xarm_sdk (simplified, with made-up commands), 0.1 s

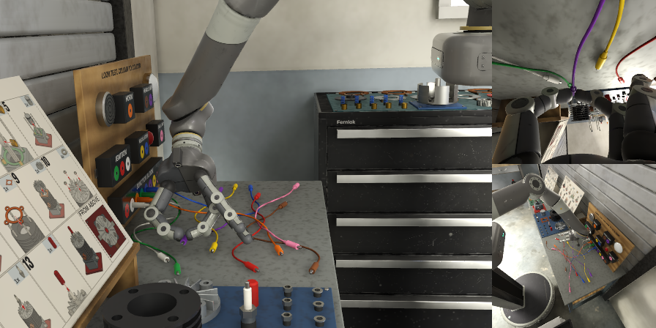R 603 238 41, -15 64 -75, -99 -9 13, 2, tips 0 -15 159, 30 108 170, 0 11 162, -30 108 170. Base. Camera 275 1131 411, 22 -94 -24, -97 -22 -3
arm.set_servo_cartesian([603.1, 238.0, 40.9, 170.4, 40.5, -91.0])
arm.set_gripper_position(13)
arm.move_thumb(0.0, -14.7, 158.9)
arm.move_index(30.3, 108.5, 170.0)
arm.move_middle(0.0, 10.9, 161.6)
arm.move_ring(-30.3, 107.8, 170.5)
base.move(0.0, 0.0, 0.0)

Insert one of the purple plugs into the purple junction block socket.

arm.set_servo_cartesian([603.9, 235.2, 48.7, 169.8, 40.4, -91.9])
arm.set_gripper_position(0)
arm.move_thumb(0.0, 9.3, 140.6)
arm.move_index(30.3, 108.7, 169.9)
arm.move_middle(0.0, -25.8, 130.2)
arm.move_ring(-30.3, 108.9, 169.1)
base.move(0.2, 0.0, 0.0)
